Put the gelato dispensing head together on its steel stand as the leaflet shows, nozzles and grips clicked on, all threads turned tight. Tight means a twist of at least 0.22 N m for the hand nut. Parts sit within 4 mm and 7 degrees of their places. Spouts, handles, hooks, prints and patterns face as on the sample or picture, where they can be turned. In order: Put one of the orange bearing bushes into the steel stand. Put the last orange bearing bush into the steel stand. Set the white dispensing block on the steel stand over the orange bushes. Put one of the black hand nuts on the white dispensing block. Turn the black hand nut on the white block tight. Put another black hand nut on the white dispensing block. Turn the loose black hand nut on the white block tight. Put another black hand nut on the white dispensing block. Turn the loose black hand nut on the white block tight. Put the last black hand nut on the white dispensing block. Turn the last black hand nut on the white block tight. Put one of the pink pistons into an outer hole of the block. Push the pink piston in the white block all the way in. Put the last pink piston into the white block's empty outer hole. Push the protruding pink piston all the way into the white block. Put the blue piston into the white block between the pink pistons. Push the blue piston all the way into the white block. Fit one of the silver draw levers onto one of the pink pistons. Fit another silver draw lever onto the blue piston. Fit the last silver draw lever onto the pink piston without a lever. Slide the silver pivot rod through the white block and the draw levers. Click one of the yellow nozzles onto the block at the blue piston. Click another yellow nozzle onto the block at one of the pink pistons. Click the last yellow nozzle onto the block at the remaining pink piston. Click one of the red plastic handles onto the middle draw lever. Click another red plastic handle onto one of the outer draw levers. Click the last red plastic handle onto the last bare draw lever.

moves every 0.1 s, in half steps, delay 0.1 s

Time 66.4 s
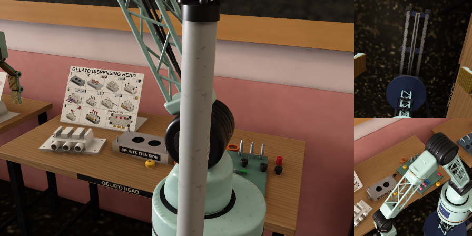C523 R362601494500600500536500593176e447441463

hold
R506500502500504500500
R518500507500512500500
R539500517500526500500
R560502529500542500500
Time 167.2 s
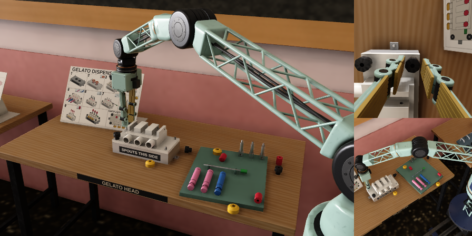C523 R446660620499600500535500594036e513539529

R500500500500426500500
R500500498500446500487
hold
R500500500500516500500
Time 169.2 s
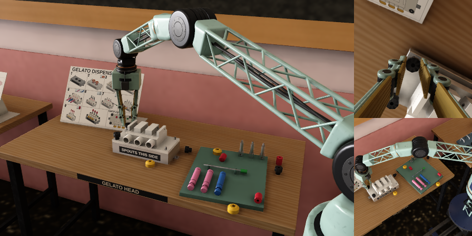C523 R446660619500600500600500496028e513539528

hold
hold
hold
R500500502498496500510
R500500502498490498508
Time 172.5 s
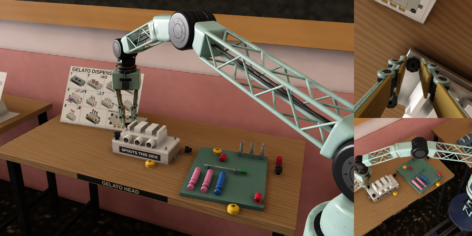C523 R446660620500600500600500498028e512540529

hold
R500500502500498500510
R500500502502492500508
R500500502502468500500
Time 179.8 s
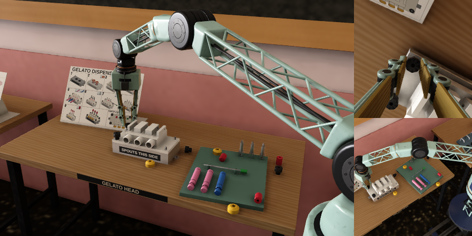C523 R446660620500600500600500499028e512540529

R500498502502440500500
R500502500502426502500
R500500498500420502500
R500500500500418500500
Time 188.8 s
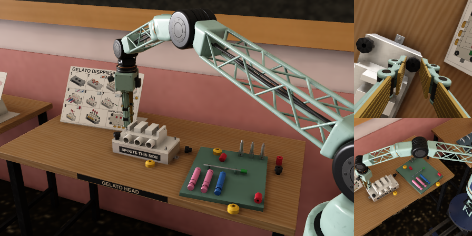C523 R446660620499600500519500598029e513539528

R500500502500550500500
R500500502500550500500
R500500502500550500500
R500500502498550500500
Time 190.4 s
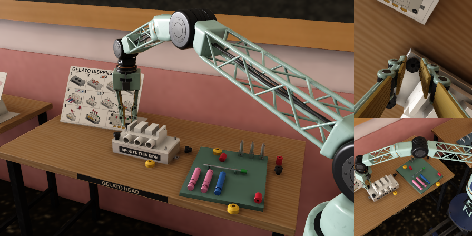C523 R446660620499600500600501498028e513540529

hold
R500500500500498500510
R500500500500492500508
R500500500500466498500
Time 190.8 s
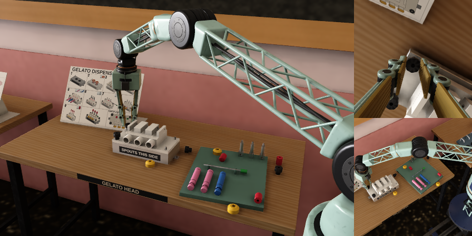C523 R446660620499600500600501499033e513540528

R500500500500440500500
R498500500500426500500
R500500500500422500500
R500500500500418500500
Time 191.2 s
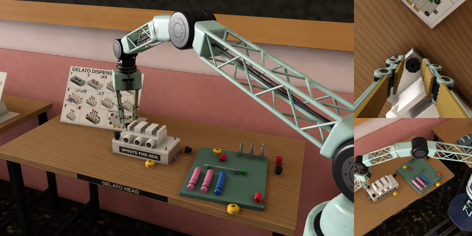C523 R446660620500600500591500542036e513540529

R500500500500418500500
R500500500500418500500
R500502500500420500500
R500500500500420500500
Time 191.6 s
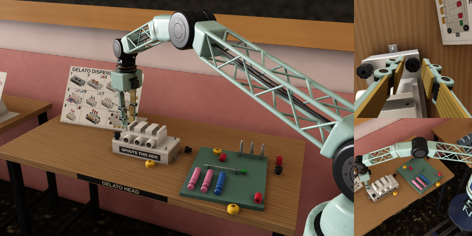C523 R446661620500600500549500587037e513540529

R500498500500422500500
R500500500500424500500
R500502500500446500487
hold
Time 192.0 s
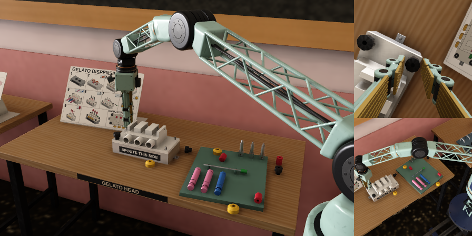C523 R446661620500600500494500600036e512541529

R500500500500508500500
R500500502500528500500
R500500502500530500500
hold
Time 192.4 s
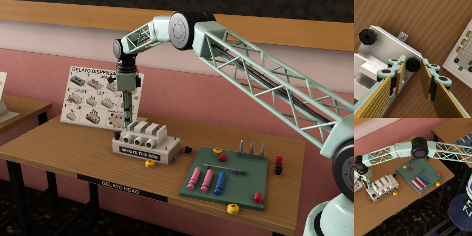C523 R446661620500600499501501600029e512541529

R500500502500504500492
hold
hold
R500500502500516500500
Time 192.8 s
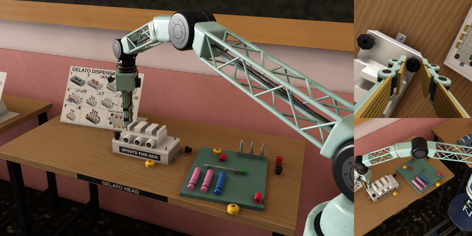C523 R446661620500600499505501600028e512541529

R500500502500532500500
R500500502500542500500
R500500502500548500500
R500500502500552500500
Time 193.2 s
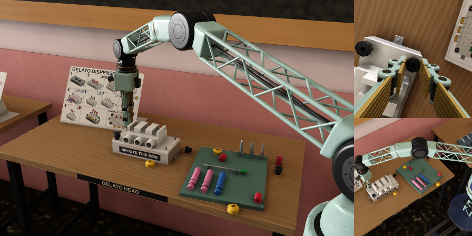C523 R446661620500600499523501597028e513541529

R500500502500552500500
R500500502500554500500
R500500502500552500500
R500500500500492500500
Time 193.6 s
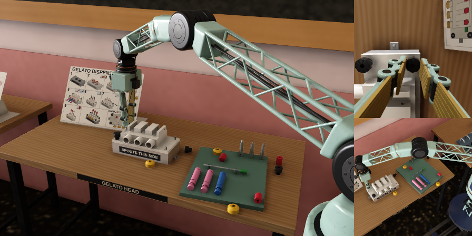C523 R446661620500600499559501581028e513541529

hold
hold
hold
hold
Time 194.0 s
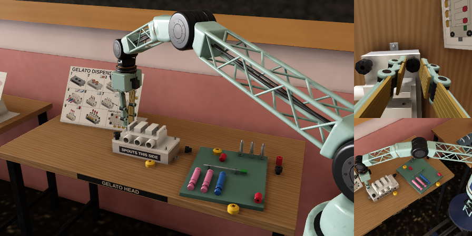C523 R446661620500600499554501584028e513541529

R500500500500508500500
R500500500500520500500
R500500500500520500500
hold
hold
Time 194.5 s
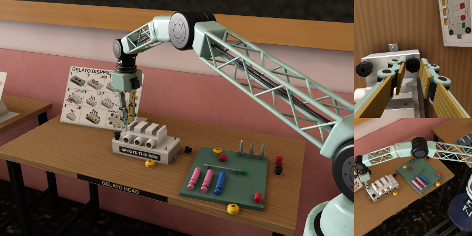C523 R446661620500600500559501581028e513541529

hold
hold
R500500500500508500510
hold
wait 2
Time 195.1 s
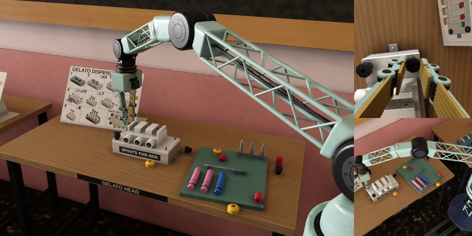C523 R446661620500600500560501580038e513541529

hold
hold
R500494500
R500480500
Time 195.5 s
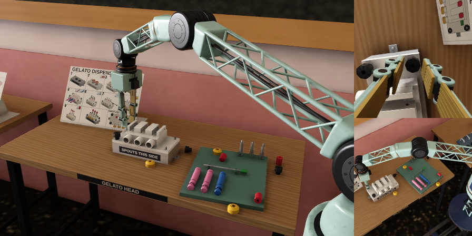C523 R446661620500600499562501579039e513540529

R506460498500498500500
R519444493500496500500
R541444483500490500500
R568454473500484500500
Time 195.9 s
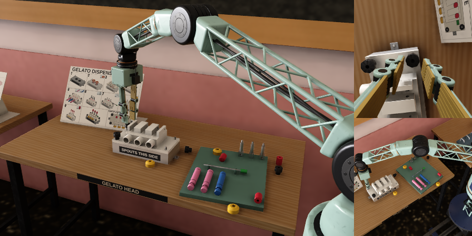C523 R449652619499600500560500580039e516529526

R593468463498478500500
R607474458498474498500
R612478454498474498500
R614480452496474498500
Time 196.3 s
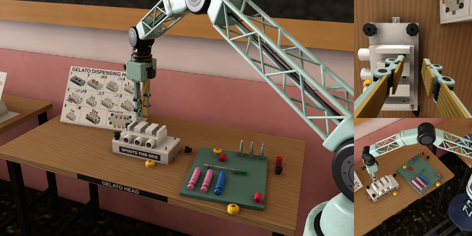C523 R469645611499600501545500589039e529504521

R616484455496472498500
R614486454496472496503
R614488454496472496503
R616492455496472496503
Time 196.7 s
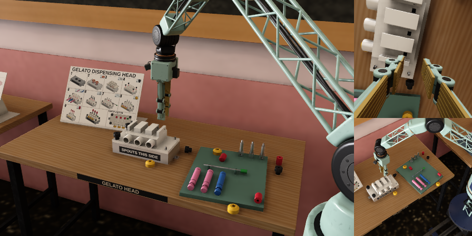C523 R494642600498600501526499597041e543486515

R616494455496472496500
R614496454496474496500
R614498454496474496500
R616500455496472496500
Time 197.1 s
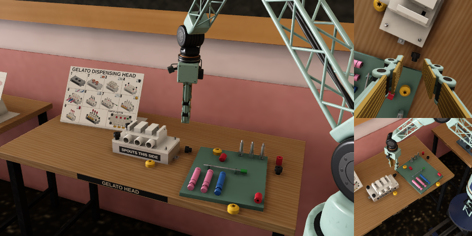C523 R518641590498600501506499600041e557474510

R616502455496472496500
R616504455496472496500
R616508457498472496500
R614510456498472496500
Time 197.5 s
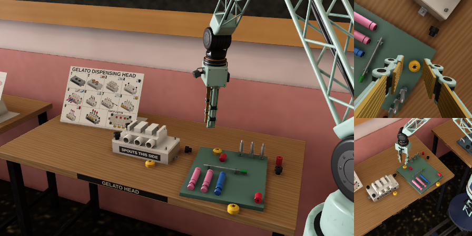C523 R543641580498600501484499599041e571466506

R614512454496474496503
R614512456496474496500
R614516456498472496500
R614518456498472496500
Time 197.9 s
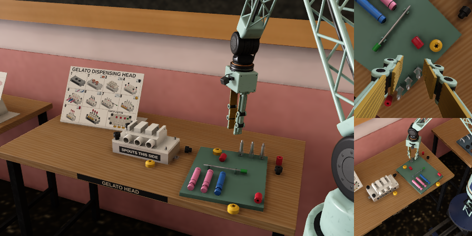C523 R568644570498600501465499594044e585461504

R614520456498474496500
R614522456498474496500
R609528458498474496500
R601534461498476496500
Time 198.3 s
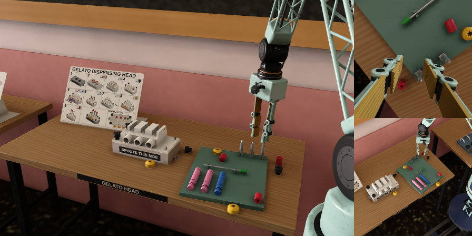C523 R592648560498600501446498584044e599459504

R578548470496482496500
R550564482496488496500
R525564494498494496500
R510550499
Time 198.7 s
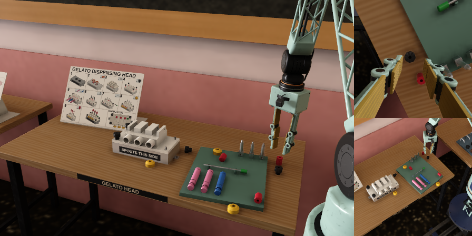C523 R607659554498600500436499577044e607466512

R502528500
hold
hold
hold
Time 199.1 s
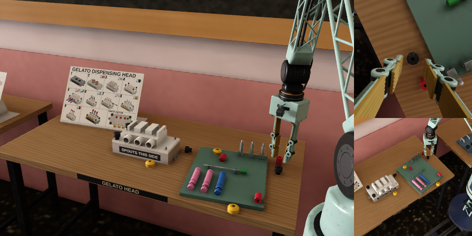C523 R608664554500600500436500577044e607469515

hold
R500512498
R498526498
R498542500
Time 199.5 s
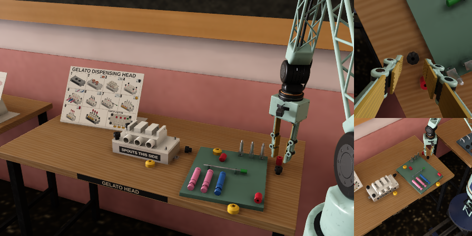C523 R608665554500600500436500577044e607469515

R500548500
R502540500
R500526500
R500510500
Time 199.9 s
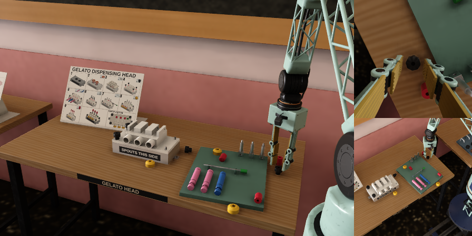C523 R608675554500600500436500577044e607477523

hold
hold
R500500500500500500479
hold
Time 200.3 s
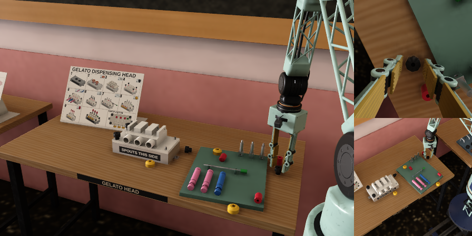C523 R607676554500600500436500577044e607477523

hold
hold
hold
hold
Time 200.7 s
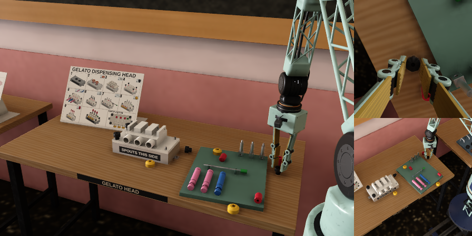C523 R607676554500600500436500577029e607477523

R500500500500500500492
hold
hold
R500500500500500500504
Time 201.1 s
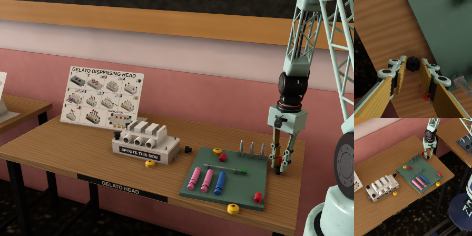C523 R607676554500600500436500577028e607477523

hold
hold
R500486500
R498472500500498500500
